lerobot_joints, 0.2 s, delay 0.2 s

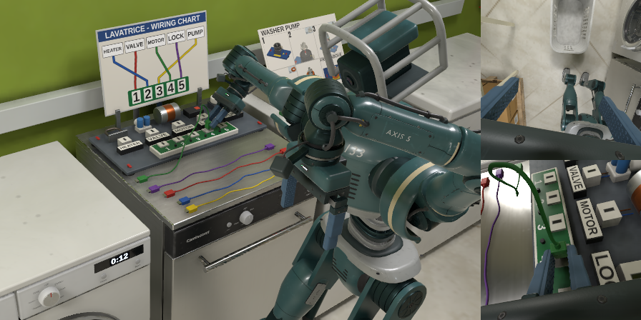R joints 114 85 108 57 -91 -99 -149, 52 -712 67, 74 13 -66, 17 -99 0, 19. L joints -23 141 47 79 135 -107 27, 417 296 476, 0 0 -100, 0 -100 0, 110. Torso joints 434. Base. Camera 949 920 1081, -45 -72 -53, -87 49 8
{"right_j1.pos": 113.6, "right_j2.pos": 84.7, "right_j3.pos": 108.2, "right_j4.pos": 57.1, "right_j5.pos": -90.6, "right_j6.pos": -98.6, "right_j7.pos": -149.3, "right_grip.pos": 17, "left_j1.pos": -22.7, "left_j2.pos": 141.2, "left_j3.pos": 46.7, "left_j4.pos": 79.2, "left_j5.pos": 134.9, "left_j6.pos": -106.7, "left_j7.pos": 27.4, "left_grip.pos": 100, "t1.pos": 433.7, "forward.pos": 0.0, "left.pos": 0.0, "turn_left.pos": 0.0}

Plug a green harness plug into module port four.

{"right_j1.pos": 115.1, "right_j2.pos": 86.9, "right_j3.pos": 110.9, "right_j4.pos": 54.5, "right_j5.pos": -93.8, "right_j6.pos": -95.4, "right_j7.pos": -148.3, "right_grip.pos": 0, "left_j1.pos": -22.9, "left_j2.pos": 141.8, "left_j3.pos": 46.9, "left_j4.pos": 78.9, "left_j5.pos": 135.1, "left_j6.pos": -106.8, "left_j7.pos": 27.6, "left_grip.pos": 100, "t1.pos": 433.1, "forward.pos": 0.1, "left.pos": 0.1, "turn_left.pos": 0.0}
